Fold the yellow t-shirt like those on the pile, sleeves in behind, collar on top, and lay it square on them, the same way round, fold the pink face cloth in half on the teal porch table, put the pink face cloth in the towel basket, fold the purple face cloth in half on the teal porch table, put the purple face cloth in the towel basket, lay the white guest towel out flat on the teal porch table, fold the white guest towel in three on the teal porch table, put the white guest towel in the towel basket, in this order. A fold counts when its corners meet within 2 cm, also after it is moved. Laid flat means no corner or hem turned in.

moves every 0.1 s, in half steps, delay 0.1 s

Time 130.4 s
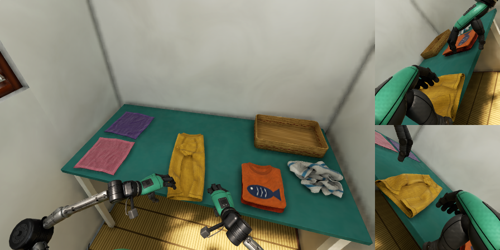C538 R525687355490589545480454586076t515501624i521592625m504592625r487593621l473593608e590678251 L475682361533592523423540450076t515499624i521408625m504408625r487407622l473406607e361673316

R476514520512500503500 L501520516511478489500
R478516520512500503500 L503522516511476489500
R478516520512500501500 L503524516511476489500
R478516520512500501500 L503528516511478489500
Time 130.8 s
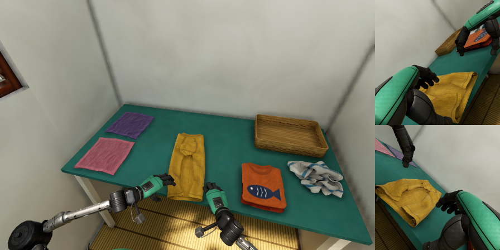C538 R520690360488584553481446582076t515501624i521592625m504592625r487593621l473593608e589682255 L475686365535586536436550442076t515499624i521408625m504408625r487407622l473406607e361676316

R478518518512500503500 L503530516511478489500
R478518516512500503500 L503530514511478489500
R483516514510502503500 L505528512509480489500
R485512513508500501500 L503524510507482491500
